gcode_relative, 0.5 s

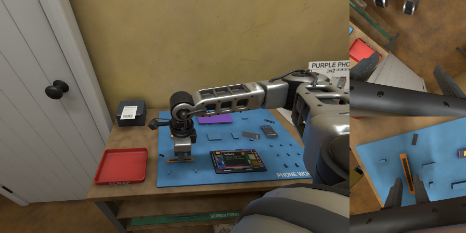R 354 -244 47, -1 0 -100, 85 -52 0, 22. L 300 150 305, 0 0 -100, 0 100 0, 110. Base. Head -35 39. Camera 110 -49 478, 63 -44 -64, -57 -82 0

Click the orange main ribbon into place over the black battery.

T1 G91 G1 X0.5 Y-0.3 Z-10.3
